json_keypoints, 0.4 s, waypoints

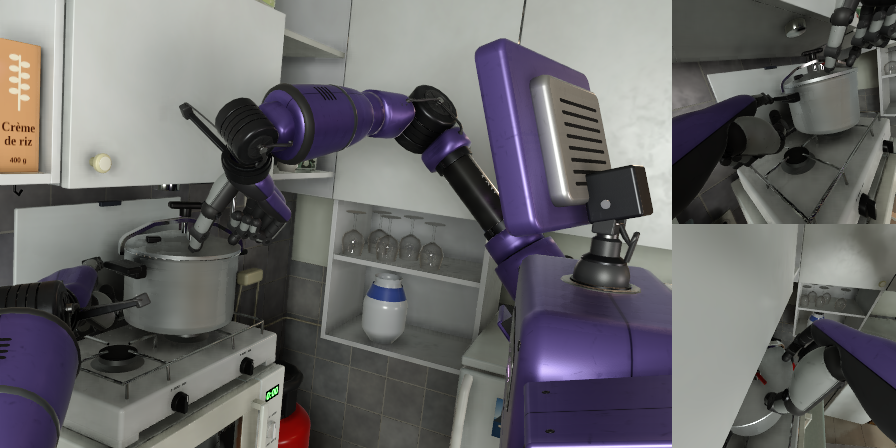R 754 -235 236, 52 -12 -85, -22 -97 0, 58, tips 29 25 218, 29 142 219, 11 76 127, -17 71 113, -37 69 102. L 852 -18 59, 6 -62 -78, -69 54 -49, 0, tips 56 -145 148, 48 -247 174, 10 -71 111, -17 -66 103, -38 -66 96. Camera 164 842 478, 29 -95 -15, -95 -31 10
{"right": {"points": [691.5, -221.1, 337.7, 762.7, -197.2, 236.3, 745.3, -273.2, 236.1], "thumb": [28.8, 25.0, 217.7], "index": [29.0, 142.3, 219.1], "middle": [11.1, 76.0, 126.8], "ring": [-17.1, 71.0, 112.7], "little": [-37.4, 69.0, 101.8]}, "left": {"points": [845.0, 57.4, 152.9, 845.4, -12.1, 54.5, 859.2, -22.9, 64.3], "thumb": [56.0, -144.9, 148.4], "index": [48.5, -247.4, 173.6], "middle": [9.6, -70.8, 111.4], "ring": [-17.3, -66.0, 102.8], "little": [-38.1, -65.7, 95.6]}}

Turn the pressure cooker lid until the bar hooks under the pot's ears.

{"right": {"points": [693.1, -230.3, 337.0, 763.2, -200.9, 236.1, 749.1, -278.8, 234.6], "thumb": [25.7, 22.5, 217.8], "index": [26.0, 140.5, 219.1], "middle": [11.1, 76.0, 129.8], "ring": [-17.1, 70.0, 115.0], "little": [-37.1, 68.0, 103.3]}, "left": {"points": [845.3, 52.0, 153.4, 847.8, -16.3, 54.2, 861.4, -27.1, 64.1], "thumb": [55.9, -144.9, 148.3], "index": [45.4, -245.9, 175.8], "middle": [9.6, -70.8, 111.3], "ring": [-17.4, -66.1, 102.8], "little": [-37.7, -65.8, 95.5]}}
